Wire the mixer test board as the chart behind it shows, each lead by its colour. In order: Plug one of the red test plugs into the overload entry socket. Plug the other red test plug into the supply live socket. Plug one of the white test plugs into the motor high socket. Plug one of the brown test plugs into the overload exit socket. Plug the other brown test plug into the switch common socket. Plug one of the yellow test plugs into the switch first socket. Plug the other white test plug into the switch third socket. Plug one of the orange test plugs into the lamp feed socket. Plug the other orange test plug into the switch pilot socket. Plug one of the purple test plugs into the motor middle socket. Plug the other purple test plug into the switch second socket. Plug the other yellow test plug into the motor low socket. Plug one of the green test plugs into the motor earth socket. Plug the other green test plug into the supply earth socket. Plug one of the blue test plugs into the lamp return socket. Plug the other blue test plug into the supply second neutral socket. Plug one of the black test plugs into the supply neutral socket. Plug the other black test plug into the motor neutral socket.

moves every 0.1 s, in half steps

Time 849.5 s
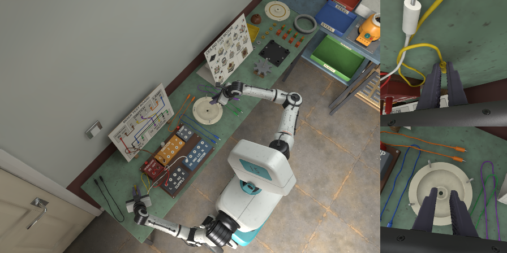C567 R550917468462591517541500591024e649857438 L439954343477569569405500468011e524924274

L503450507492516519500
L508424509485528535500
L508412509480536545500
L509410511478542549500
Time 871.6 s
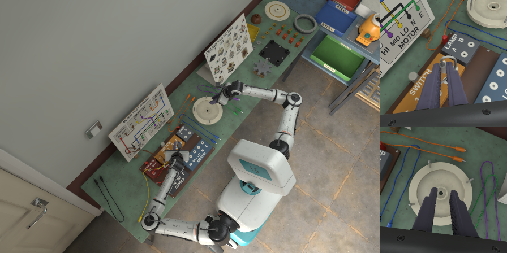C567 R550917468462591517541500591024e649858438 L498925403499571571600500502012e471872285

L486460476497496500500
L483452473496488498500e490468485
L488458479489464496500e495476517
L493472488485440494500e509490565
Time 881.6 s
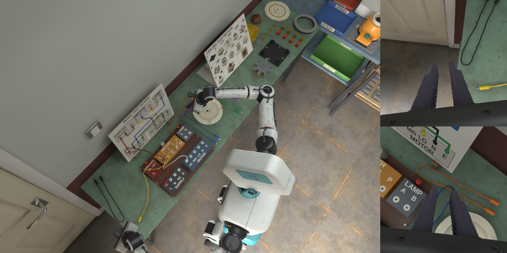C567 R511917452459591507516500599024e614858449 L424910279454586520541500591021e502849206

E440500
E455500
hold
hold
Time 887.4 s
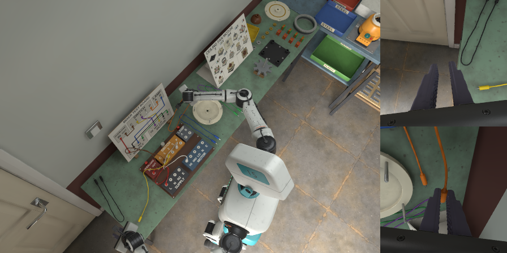C567 R515930487501584554442457569011e586864446 L424910279454586520541500591021e502849206

R498448427505538560500
R496470418501538561500
R495486414495538563500e553500506
R495496414493536565500
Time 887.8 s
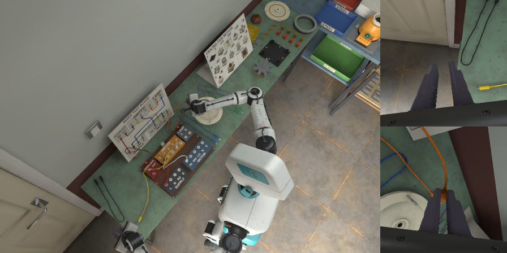C567 R514923469478579557489439579011e601863448 L424910279454586520541500591021e502849206

R495502411489534563500
R494500410485534564500
R496500408480532565500
R496500406477528564500
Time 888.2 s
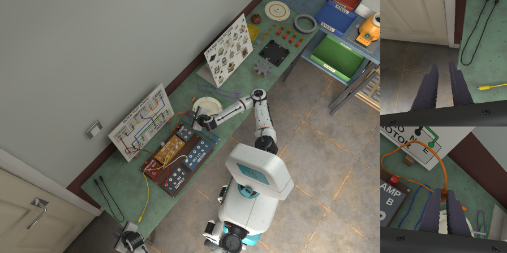C567 R513924449455569557536455582011e608867448 L424910279454586520541500591021e502849206

R496502403473526563500
R494502397471524559500
R495504401473520553500e485548484
R498506414479516540500
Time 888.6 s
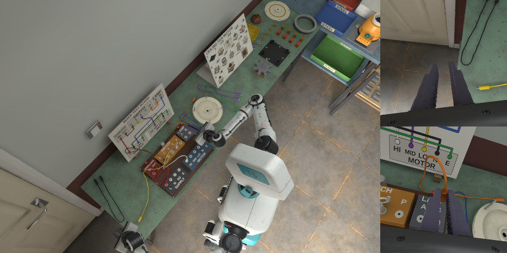C567 R512924427438557554561492579011e608876445 L424910279454586520541500591021e502849206

R497510438486508524500
R499512467
R500510487500500503500
hold
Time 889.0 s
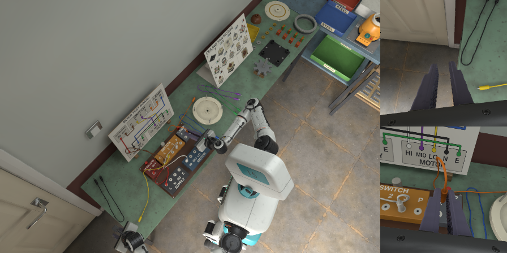C567 R512926420435554553563500578011e605883442 L424910279454586520541500591021e502849206

hold
hold
hold
hold
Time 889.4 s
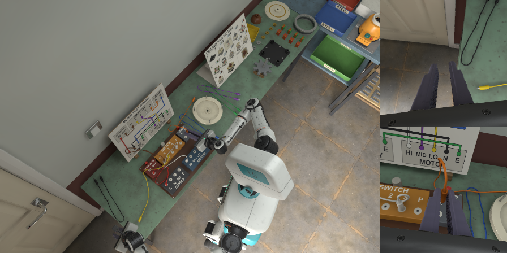C567 R512926420435554553563500578011e605883442 L424910279454586520541500591021e502849206

hold
hold
hold
hold
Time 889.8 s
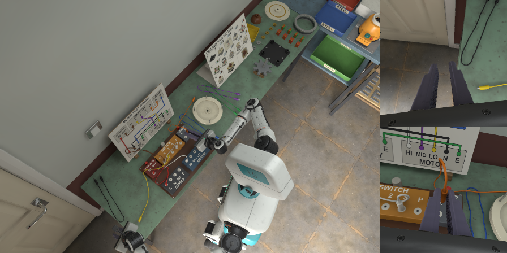C567 R512926421435554553563500578011e605883442 L424910279454586520541500591021e502849206

hold
R500502500
R499512498499500498500
R499526498
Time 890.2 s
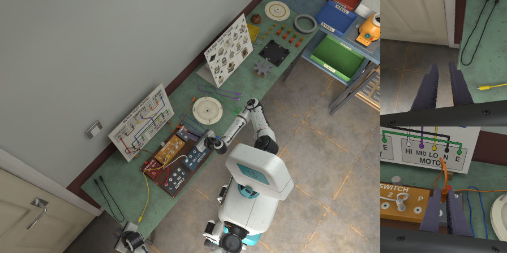C567 R512928420435555553563500578011e605883442 L424910279454586520541500591021e502849206

R497538500
R496544498500502500500
R499538498
R500526500
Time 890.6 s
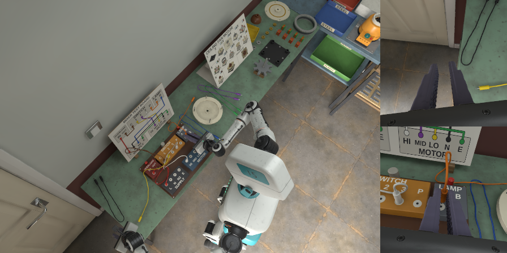C567 R512936420436555553564500577011e604887440 L424910279454586520541500591021e502849206

R502518499
R502516499
R500512500e496498501
R500510500
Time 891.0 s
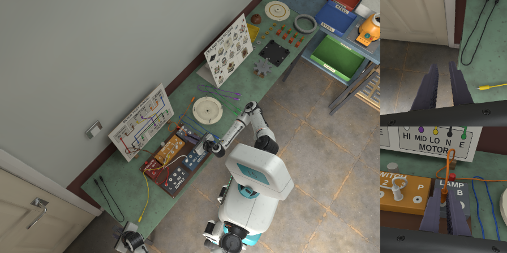C567 R512939420435555553564500577011e604888439 L424910279454586520541500591021e502849206

hold
hold
R498504501
hold
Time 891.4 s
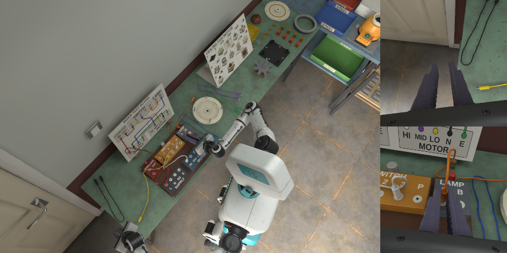C567 R512940420436555553564500577011e604888439 L424910279454586520541500591021e502849206

hold
R503510500497500497500
R506520501498500494500
R509528498497498493500
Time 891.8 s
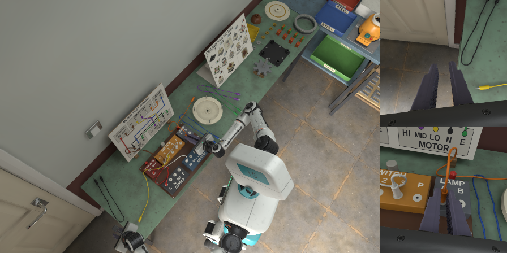C567 R512941420436556553563500577011e604888439 L424910279454586520541500591021e502849206

R512534498495500491500
R513530497495500491500
R512526498
R507514499498500494500
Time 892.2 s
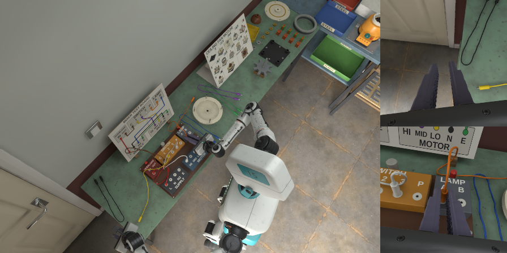C567 R512942420436556552563500578011e605888439 L424910279454586520541500591021e502849206

R501502502500500500500
R500500500
R498498501
hold
